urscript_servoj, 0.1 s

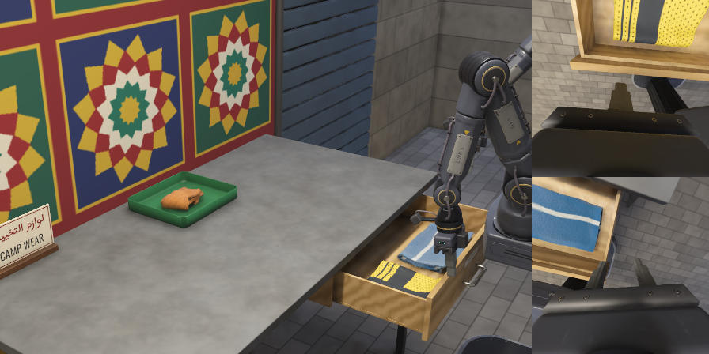R joints 18 18 19 130 -41 41 13, 330 -227 873, 0 1 -100, 35 -94 -1, 50. L joints 11 20 -38 140 -29 18 -17, 179 359 804, -17 0 -99, 0 -100 0, 0. Torso joints 489. Base. Camera -246 1898 1714, 51 -77 -39, -83 -55 1
servoj([0.3195, 0.3132, 0.3357, 2.2664, -0.7182, 0.7153, 0.2303]) # right
rq_move(138) # right
servoj([0.1904, 0.3442, -0.6588, 2.4495, -0.5050, 0.3170, -0.2986]) # left
rq_move(255) # left
set_torso([0.489])
set_base([0.000, 0.000, 0.0000])

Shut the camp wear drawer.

servoj([0.3181, 0.3144, 0.3348, 2.2657, -0.7196, 0.7153, 0.2326]) # right
servoj([0.2629, 0.3622, -0.6789, 2.4500, -0.5304, 0.3023, -0.3518]) # left
set_base([0.000, 0.000, -0.0001])
